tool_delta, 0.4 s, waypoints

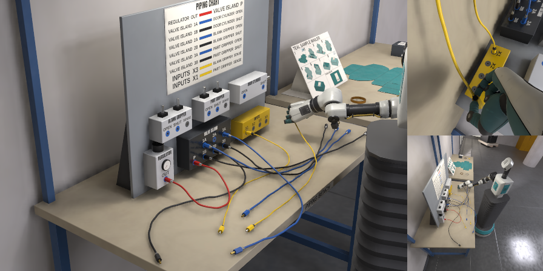R 362 878 2169, -24 49 84, -90 21 -39, 2, tips 18 35 106, 18 58 108, 7 45 63, -10 43 55, -22 42 50. Base. Camera 963, 0 40 92, 100 1 0

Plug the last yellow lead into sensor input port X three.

R500566493451530483498t502519489i504482488m500500500r500500500l500500500 B500500500
